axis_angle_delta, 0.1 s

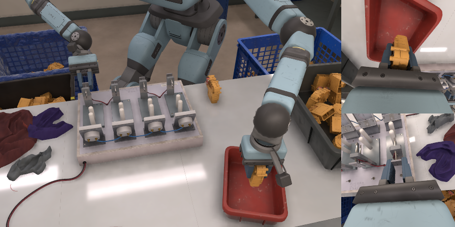R 633 73 114, 61 62 -50, 71 -70 0, 19. L 659 695 118, 1 -1 -100, 56 -83 1, 29. Camera 1174 775 753, -61 -40 -68, -55 84 0

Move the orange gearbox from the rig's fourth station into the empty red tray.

right position: 0.0 -0.1 0.0; rotation: -0.01 0.04 -1.00 0.2; gripper: 1.4
left position: -0.1 -0.1 -1.2; gripper: 0.0
